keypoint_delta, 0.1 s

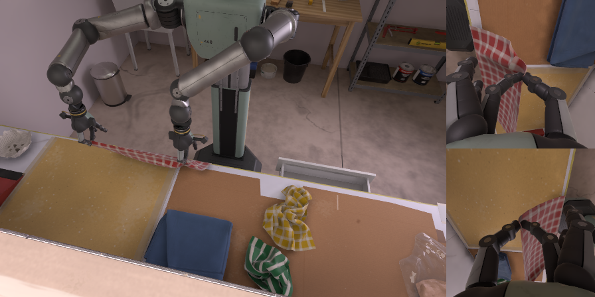R -559 919 740, -4 99 -15, 22 15 97, 0, tips 0 -8 145, 23 77 145, 0 7 148, -23 84 143. L -150 917 648, -3 99 -15, -21 -16 -96, 0, tips 0 11 143, 23 -78 145, 0 -1 146, -23 -78 145. Base. Camera 1979, 0 79 61, 100 -1 0

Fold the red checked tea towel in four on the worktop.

R494505473498500499500500508t500525485i500500500m500461474r500505496 L495505471500500503500499503t500481489i500499500m500531478r500500500 B500500500
